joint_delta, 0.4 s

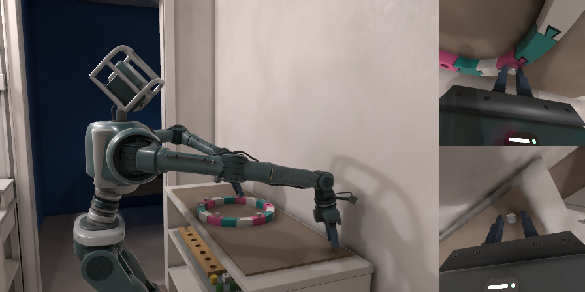R joints 86 36 -103 34 -84 67 21, 646 -448 43, 21 -8 -97, -38 -92 0, 36. L joints 91 30 -106 92 64 -68 79, 569 129 57, 43 5 -90, -13 99 0, 19. Torso joints 397. Base. Camera -95 -1328 512, 35 92 -14, 93 -36 0

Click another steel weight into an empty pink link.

R501500500501500501501500 L500503501505506496498491 B500500500
